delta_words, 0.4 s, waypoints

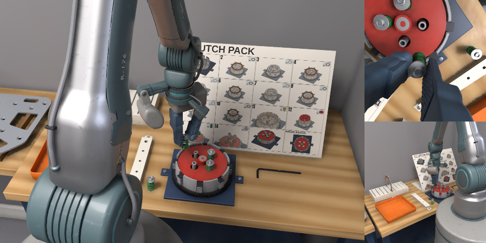R -3 629 685, 0 100 0, -91 0 -42, 18. Camera 754, 0 64 77, 100 0 0

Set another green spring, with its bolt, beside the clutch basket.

R left 73 down 26 near 9 cw 32 close 3
